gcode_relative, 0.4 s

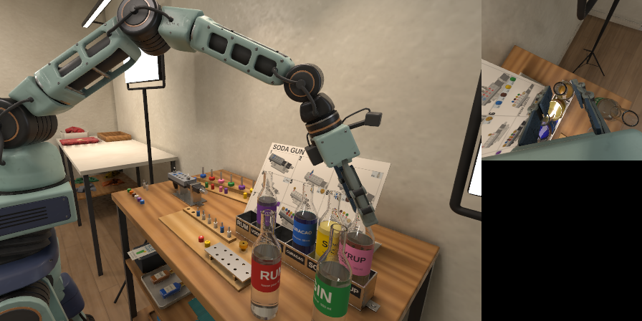R 546 -549 211, 33 -34 -88, -73 -68 -1, 50. Base. Camera 63 -734 422, 63 74 -24, 77 -64 1

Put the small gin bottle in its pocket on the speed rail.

G91 G1 X-1.2 Y1.9 Z11.7 A0.2 B0.5 C0.0 S49.8
